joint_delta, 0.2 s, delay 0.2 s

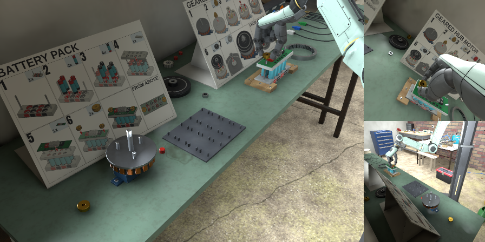R joints -20 14 99 22 -83 -35, 560 276 119, -1 0 -100, 52 85 -1, 9, tips 20 38 148, 21 79 150, 8 54 75, -14 52 67. Torso joints 745. Base. Camera -537 393 642, 79 12 -60, 14 -99 -1

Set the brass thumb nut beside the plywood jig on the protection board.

R500497497501508496491t501509498i501492498m500500500r500500500 B500500500
